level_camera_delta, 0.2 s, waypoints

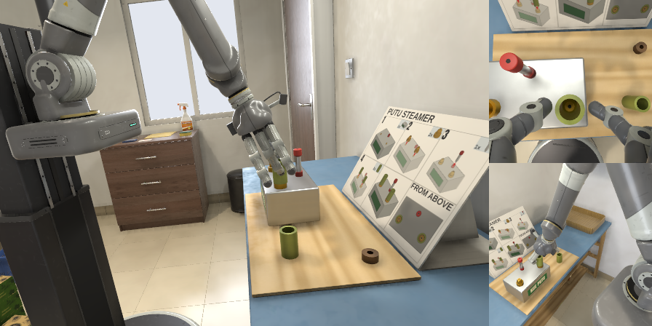R 64 208 723, 41 91 -2, -7 1 -100, 51, tips 0 -38 176, 30 114 165, 0 36 178, -30 113 166. Base. Camera 1179, -3 26 96, 99 11 0

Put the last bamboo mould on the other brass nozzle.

R495482499500500500501t500499500i500510492m500500500r500511491 B500500500
